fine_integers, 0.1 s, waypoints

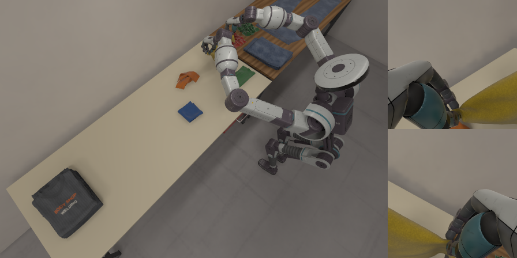R 968 -113 1076, 2 0 -100, 100 -9 2, 0, tips 20 50 151, 29 70 154, 6 69 153. L 966 144 1071, 2 0 -100, -100 0 -2, 1, tips 22 -49 151, 29 -71 154, 6 -70 153. Base. Camera 270 1105 2178, 27 -33 -90, -74 -68 2
96754,-11334,107570,23043,21116,294,0,2008,4970,15122,2937,6972,15374,598,6922,15326,96618,14402,107142,-22095,22111,-254,71,2213,-4950,15145,2923,-7142,15390,611,-6979,15336,0,0,0

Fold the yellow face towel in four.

102161,-10709,107274,22946,21082,382,1,2242,5511,14960,2957,6538,15226,607,6750,15250,102075,15000,106885,-22031,22049,-358,85,2211,-5544,14945,2911,-6542,15190,619,-6923,15334,-86,49,5
